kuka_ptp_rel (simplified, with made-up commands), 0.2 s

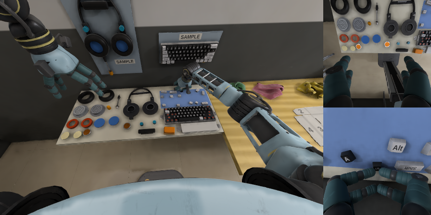R joints 62 23 -65 57 -126 67 114, 665 -184 9, 35 5 -93, -12 99 0, 5, tips 18 -10 109, 19 11 109, -19 7 108, -19 -7 108. L joints 122 62 -95 114 -66 104 -35, 396 240 302, 0 0 -100, 0 -100 0, 112, tips 19 66 131, 19 -66 131, -19 -66 131, -19 66 131. Torso joints 719. Camera 126 -5 559, 57 -4 -82, -8 -100 0

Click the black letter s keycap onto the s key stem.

R: PTP_REL {A1 0.47, A2 0.33, A3 0.16, A4 0.81, A5 0.17, A6 0.87, A7 0.23}
R: GRIP(0.0)
L: PTP_REL {A1 0.02, A2 0.03, A3 0.01, A4 0.05, A5 0.01, A6 0.01, A7 0.02}
